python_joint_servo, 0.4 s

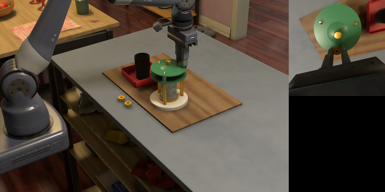R joints 16 41 61 0 78 166, 579 -151 164, -1 0 -100, 4 100 0, 23. Torso joints 528. Base. Camera -214 -1224 842, 44 73 -52, 85 -53 -4
arm.servo_j([0.283, 0.722, 1.058, -0.001, 1.367, 2.899])
arm.gripper.move(0.023)
torso.move(0.528)
base.move(0.000, 0.000, 0.000)

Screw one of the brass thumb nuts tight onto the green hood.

arm.servo_j([0.281, 0.718, 1.065, -0.006, 1.356, 2.901])
arm.gripper.move(0.038)
